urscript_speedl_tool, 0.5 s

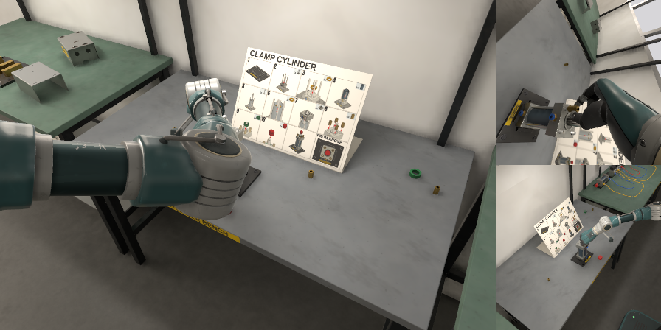R -127 569 788, 35 87 34, -67 -2 74, 1, tips 16 35 124, 16 59 125, 7 45 63, -10 43 56, -22 42 51. Base. Camera 771, -4 67 74, 100 6 0

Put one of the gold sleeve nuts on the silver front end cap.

speedl(in_tool([0.006, -0.001, 0.010, 0.00, 0.00, 0.00]), a=5)
rq_move(254)
set_thumb([0.000, 0.000, 0.000])
set_index([0.000, 0.000, 0.000])
set_middle([0.000, 0.000, 0.000])
set_ring([0.000, 0.000, 0.000])
set_little([0.000, 0.000, 0.000])
set_base([0.000, 0.000, 0.000])
